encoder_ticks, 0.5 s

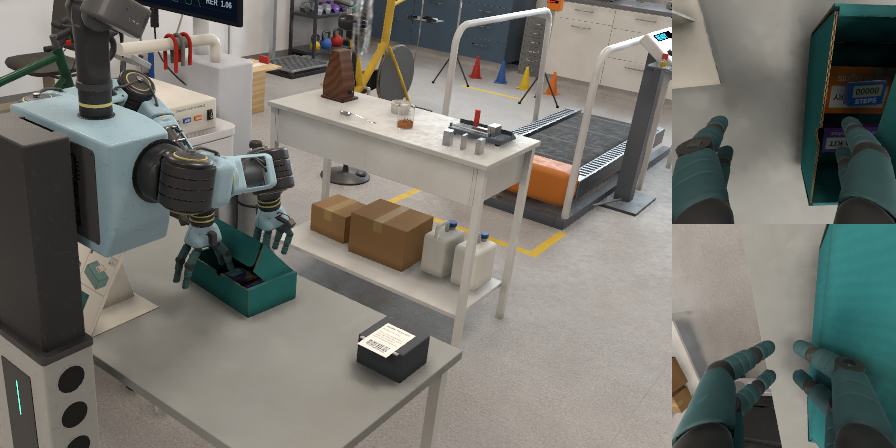R joints 81 -5 -115 46 91 -61 -119, 572 12 79, 17 -1 -99, -98 9 -17, 18, tips 18 -17 131, 19 17 131, -19 18 131, -19 -17 131. L joints 94 16 -124 112 78 -58 -87, 345 33 90, 3 0 -100, 99 -10 3, 112, tips 19 68 130, 19 -66 131, -19 -66 131, -19 68 130. Torso joints 745. Base. Camera -728 -1196 968, 72 56 -41, 64 -77 7
2965,1987,734,2570,3086,1359,692,18,18,-17,131,19,17,131,-19,18,131,-19,-17,131,3121,2230,632,3323,2937,1391,1061,112,19,68,130,19,-66,131,-19,-66,131,-19,68,130,745,0,0,2048

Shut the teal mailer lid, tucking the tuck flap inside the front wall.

2967,1988,733,2573,3085,1359,695,18,18,-17,131,19,17,132,-19,19,132,-19,-17,132,3145,2231,632,3336,2957,1391,1061,112,19,67,130,19,-66,131,-19,-66,131,-19,67,131,743,0,0,2048
